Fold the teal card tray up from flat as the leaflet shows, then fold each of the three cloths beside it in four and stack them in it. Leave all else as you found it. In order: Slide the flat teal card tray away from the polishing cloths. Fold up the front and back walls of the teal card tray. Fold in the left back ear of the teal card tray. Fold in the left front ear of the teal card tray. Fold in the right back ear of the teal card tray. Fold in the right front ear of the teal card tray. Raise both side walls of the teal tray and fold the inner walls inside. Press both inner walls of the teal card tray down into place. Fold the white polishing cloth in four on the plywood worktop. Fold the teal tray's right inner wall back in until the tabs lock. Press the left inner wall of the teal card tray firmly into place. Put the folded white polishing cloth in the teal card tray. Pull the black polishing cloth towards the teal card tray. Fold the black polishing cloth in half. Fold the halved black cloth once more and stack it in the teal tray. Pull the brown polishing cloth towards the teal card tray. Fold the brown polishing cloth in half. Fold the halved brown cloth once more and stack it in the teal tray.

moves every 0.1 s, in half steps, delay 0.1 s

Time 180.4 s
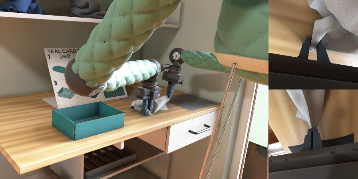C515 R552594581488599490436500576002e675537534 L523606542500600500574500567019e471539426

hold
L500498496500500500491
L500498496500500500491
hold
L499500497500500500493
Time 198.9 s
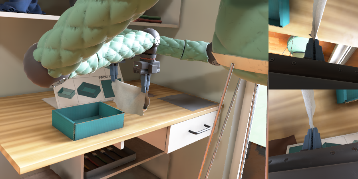C515 R482572558511599489425500434002e602528555 L517572518500600500575500566002e451530412

hold
hold
L500498496
hold
hold
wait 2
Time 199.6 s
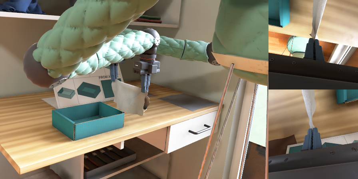C515 R482572558511599489425501434002e602528555 L517572518500600500575500566002e451530411

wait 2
R501504498 L501504498
R501514498 L503514499
R504522502 L505522503
R508526507 L508526507
R512526511 L512526511
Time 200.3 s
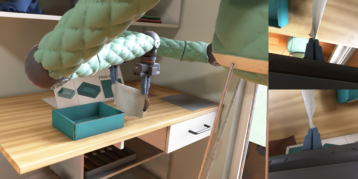C515 R482575558511599489425501434002e602528555 L517575518500600500575500566002e452531411

R515522515 L516522513
R517518518 L518520517
R517516518 L517518518
R517516518 L520516518
R520516518 L518516517e519500524
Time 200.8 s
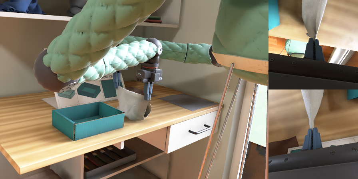C515 R486582563511599489425500434002e606529555 L521582523500600500575500566002e456534415

R520518518 L520518518e519502524
R520518518 L520518518e522504523
R519518515 L522520514e523508521
R519518515 L520518513
R520520513 L520520513
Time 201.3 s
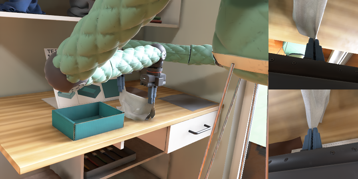C515 R492588568511599489425500434002e612529555 L527588529500600500575500566002e462535421

R519518515 L520518513
R519520515 L520520513
R520520513 L521520516
R520520513 L519520515
R519520515 L519520515
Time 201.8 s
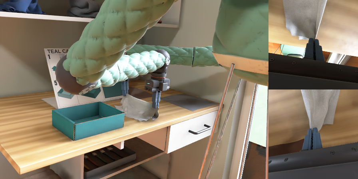C515 R497594572511599489425501434002e615530555 L532594533500600500575500566002e467537424

R519520515 L519520515
R519518515 L520520513
R519518515 L518520512
R521518516 L522518514
R523518517 L523516517
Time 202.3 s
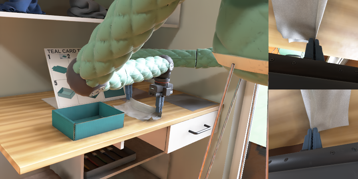C515 R502600577511599489425500434002e619530555 L537600537500600500575500566002e473539428

R521514516 L521514516e527496526
R516508513 L517508514
R511504508 L511504508
R507504504 L506502501
hold
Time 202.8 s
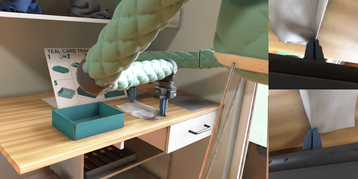C515 R506603581511599489425500434002e622529555 L542604542500600500575500566002e478539432

L501498498
hold
hold
R507498504 L507498504
R513498509 L513498509
R519496515 L520498513
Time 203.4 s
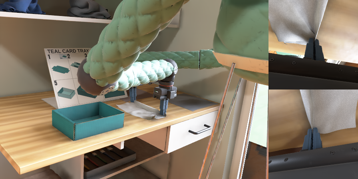C515 R508604582511599489425500434002e623529556 L543604543500600500575500566002e480539434

R524496520 L524498518
R527496521 L527498521
R525496520 L527498521
R521496516 L521498516
R515498510 L514498508
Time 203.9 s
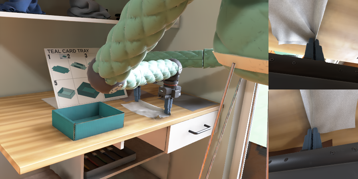C515 R513604587511599489425500434002e627528557 L548604548500600500575500566002e486538438

L507498504
hold
hold
hold
R505498503 L504498500
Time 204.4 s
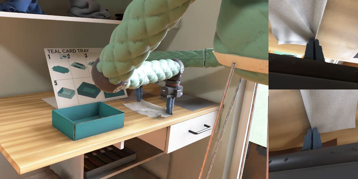C515 R515604589511599489425501434002e628527557 L550604549500600500575500566002e488538440

R511498506 L509498505
R512498507 L512498507
R511498506500498500522 L511498506502500501521
L507500504
R502496501500500500500 L503498499e507494513
